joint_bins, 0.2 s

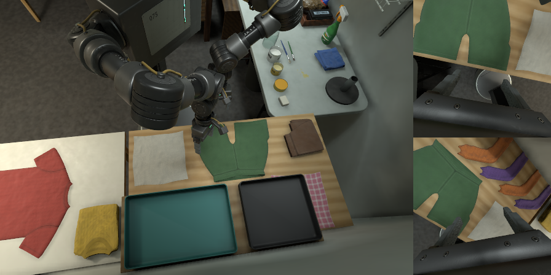R joints 112 11 -126 123 -67 -6 4, 466 -181 1028, 21 -20 -96, 18 -95 24, 92. L joints 101 -3 -117 120 -58 -13 -13, 385 -3 977, 13 -12 -98, -67 -74 0, 92. Torso joints 830. Base. Camera 648 -440 1831, -22 32 -92, 76 65 5

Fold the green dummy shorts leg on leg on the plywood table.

119 130 126 116 129 125 146 199 124 120 128 124 127 125 132 199 128 128 128 128
